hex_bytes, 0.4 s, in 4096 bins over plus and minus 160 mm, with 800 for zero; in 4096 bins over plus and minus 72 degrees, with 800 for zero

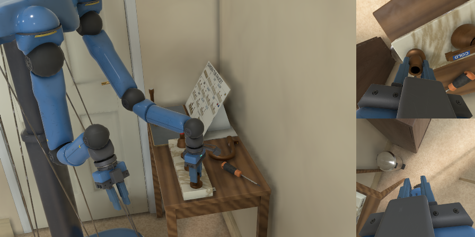R -218 777 930, 26 93 -27, -73 0 -69, 24. L 20 927 1253, 0 100 1, 45 0 89, 30. Base. Camera 1009, -3 47 88, 100 6 0

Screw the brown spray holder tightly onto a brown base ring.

800800800800800800BF57FF8037FB8018027CF853800800800
